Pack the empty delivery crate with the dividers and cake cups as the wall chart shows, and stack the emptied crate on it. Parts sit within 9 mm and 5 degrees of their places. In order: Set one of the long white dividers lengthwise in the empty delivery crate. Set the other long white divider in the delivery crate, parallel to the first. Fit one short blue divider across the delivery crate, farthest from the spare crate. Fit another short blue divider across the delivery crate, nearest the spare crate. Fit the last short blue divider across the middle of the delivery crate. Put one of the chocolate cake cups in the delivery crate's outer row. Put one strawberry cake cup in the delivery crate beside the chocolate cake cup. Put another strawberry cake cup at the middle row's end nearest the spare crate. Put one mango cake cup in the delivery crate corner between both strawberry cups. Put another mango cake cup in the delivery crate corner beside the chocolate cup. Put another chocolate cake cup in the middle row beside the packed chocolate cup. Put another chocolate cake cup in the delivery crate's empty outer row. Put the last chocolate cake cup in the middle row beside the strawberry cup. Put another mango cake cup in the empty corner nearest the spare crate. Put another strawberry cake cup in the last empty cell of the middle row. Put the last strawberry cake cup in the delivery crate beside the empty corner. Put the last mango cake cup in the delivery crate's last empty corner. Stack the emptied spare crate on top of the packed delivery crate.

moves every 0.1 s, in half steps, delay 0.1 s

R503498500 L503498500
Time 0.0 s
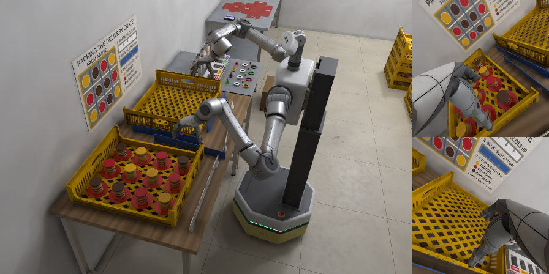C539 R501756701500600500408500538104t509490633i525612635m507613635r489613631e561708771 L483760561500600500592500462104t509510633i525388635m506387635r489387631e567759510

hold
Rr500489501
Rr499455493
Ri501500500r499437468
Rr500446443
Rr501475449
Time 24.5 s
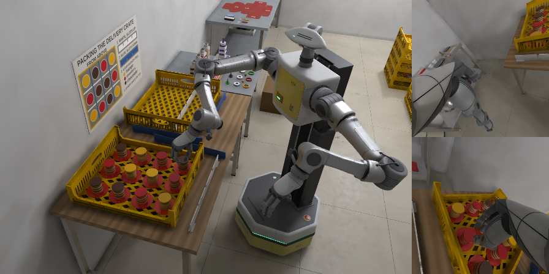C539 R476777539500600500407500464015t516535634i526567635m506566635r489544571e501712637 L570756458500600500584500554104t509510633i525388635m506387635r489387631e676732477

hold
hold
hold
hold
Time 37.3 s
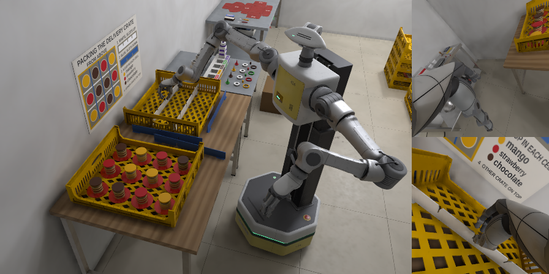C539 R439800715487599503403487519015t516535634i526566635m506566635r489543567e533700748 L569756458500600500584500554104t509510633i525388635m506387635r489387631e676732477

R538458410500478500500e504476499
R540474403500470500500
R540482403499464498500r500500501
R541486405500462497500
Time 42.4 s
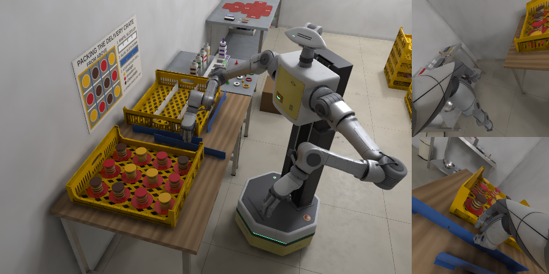C539 R482805611496599490464489407015t516535634i526566635m506566635r489543571e526766720 L569757457500600500584500554104t509510633i525388635m506387635r489387631e676732477

R500508500
R500518500
R501528502
R500532503500500500500
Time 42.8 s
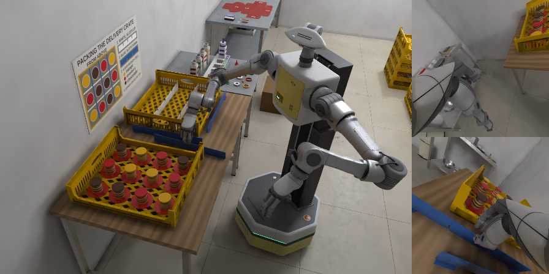C539 R482809611496599490464489407015t516535634i526566635m506566635r489543571e527768720 L569757457500600500584500554104t509510633i525388635m506387635r489387631e676732477

R501530502
R501524502
R501512502
hold
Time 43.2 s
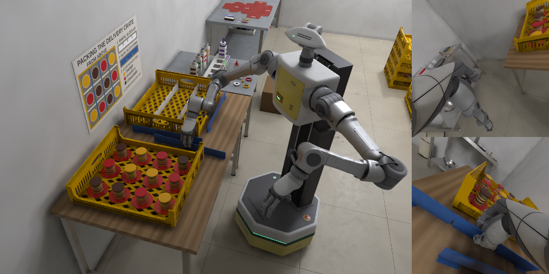C539 R482814611496599490464490407015t516535634i526566635m506566635r489543571e528770719 L569757457500600500584500554104t509510633i525388635m506387635r489387631e676732477

hold
Rt500502500i500498500m500497500
R501500502t501504500i500496500m500496500
Rm500496500
Rt500503500i500496500m500495500
Rt500503500i500496500m500495500
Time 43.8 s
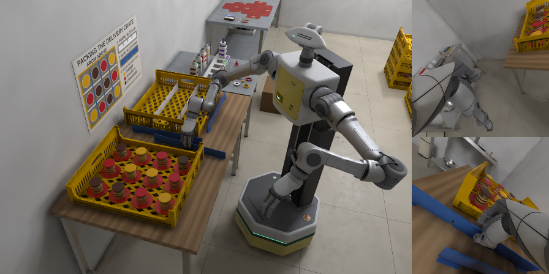C539 R482814611496599490464490407007t517539634i526563635m506562635r489543571e528771719 L569757457500600500584500554104t509510633i525388635m506387635r489387631e676732477

Ri500496500m500495500
Rt500503500i500496500m500496500
Rt500499500i500496500m501500500
Rt500501500i499500500m500499499
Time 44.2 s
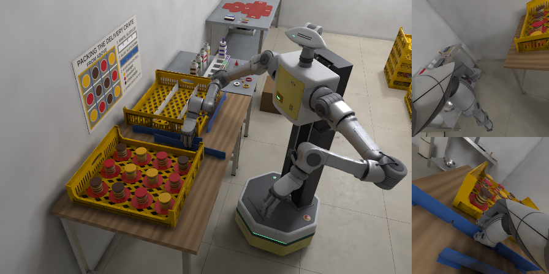C539 R482814610496599490464490407001t517540634i526558635m507557636r489543571e528771719 L569757457500600500584500554104t509510633i525388635m506387635r489387631e676732477

Rt501507498i499498499m500496498r500500499
Rt501514495i499496498m499493497r500500497
Rt502517494i499493497m499492496
R500496503t501515494r500500497
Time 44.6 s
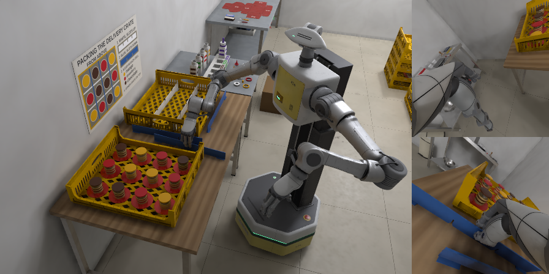C539 R482814611496599490464490407000t517542634i525557635m507557635r489543569e528771719 L569757457500600500584500554104t509510633i525388635m506387635r489387631e676732477

R501482502t501515495i498493497m499492496r500500497
R501464502t501515494r500500497
R501436504t501515494m500492496r500500497
R501414510t501515494r500501497
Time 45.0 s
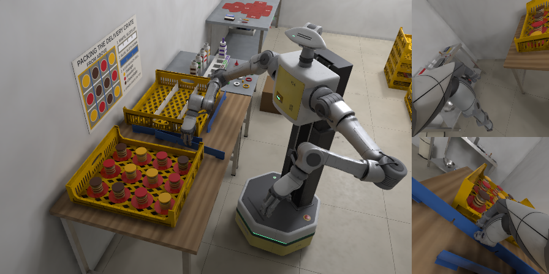C539 R482807611496599490464490407000t517542634i525557635m506556635r489543565e526767720 L569757457500600500584500554104t509510633i525388635m506387635r489387631e676732477

R500398518t501515495r500501497
R498396531t501515495r500501497
R494402553500498500500t501515495
R492416576t501515494r500501498
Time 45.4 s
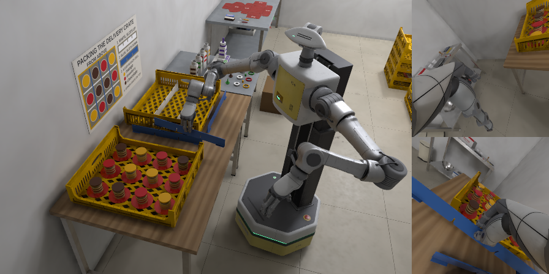C539 R481786617496599490465489407000t517542634i525557635m507556635r489545562e522754727 L569757457500600500584500554104t509510633i525388635m506387635r489387631e676732477

R490440597500498497500t501515494
R489462608500498497500t501515494r500502499
R486484614t500515494e553434576
R487498615500498500500t500515494
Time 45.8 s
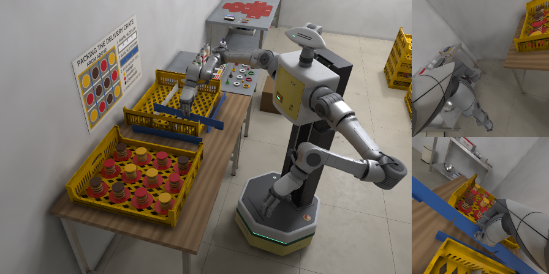C539 R479777636496599490466489407000t517542634i525557635m507556635r489546560e527741740 L569756458500600500584500554104t509510633i525388635m506387635r489387631e676732477

R487506615t500515495
R487508615502498499500t500515495
R487508615t500515495
R487508615502498499500t500515494
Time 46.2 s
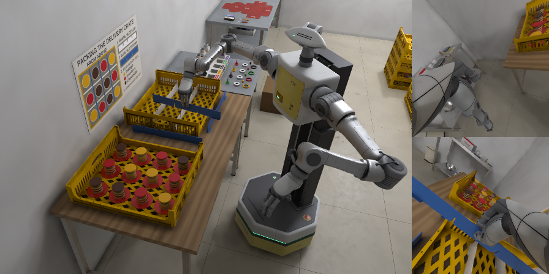C539 R476778660497599490467489406000t517542634i525557635m507556635r489547560e540726754 L569756458500600500584500554104t509510633i525388635m506387635r489387631e676732477

R489508614503498500500t500515494
R487508613503498500500t500515494
R489510614502498499500t500515494
R489510614502498499500t500515494
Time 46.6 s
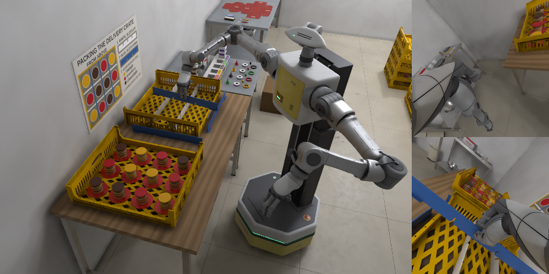C539 R472781687497599490469490406000t517542634i525557635m507556635r489547560e552714761 L569756458500600500584500554104t509510633i525388635m506387635r489387631e676732477

R490510616502498499500t500515494
R490508616502498499500t500515495m499493497
R489510614502498499500t500515495
R489510614t500515494
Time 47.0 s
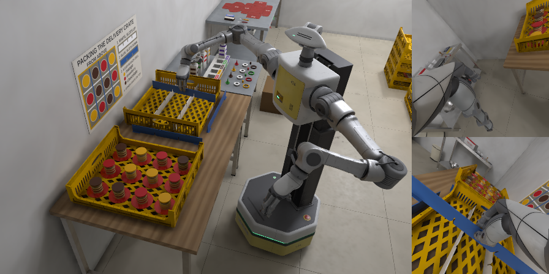C539 R469782712497599490470489405000t517542634i525557635m507556635r489547560e558717764 L569756458500600500584500554104t509510633i525388635m506387635r489387631e676732477

R489512614502498499500t500515494e500524500
R489516611t500515494
R491532596503498497500t500515495
R494548575t500515495
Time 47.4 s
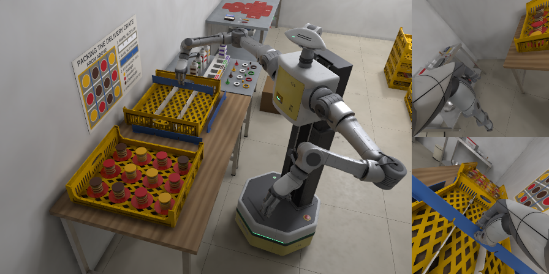C539 R467786735497599490471489405000t517542634i525557635m507556635r489547560e557723763 L569756458500600500584500554104t509510633i525388635m506387635r489387631e676732477

R499550544t499515494
R502542517t499515494
R503522503503500500500t499515494m499493496
Rt499515494
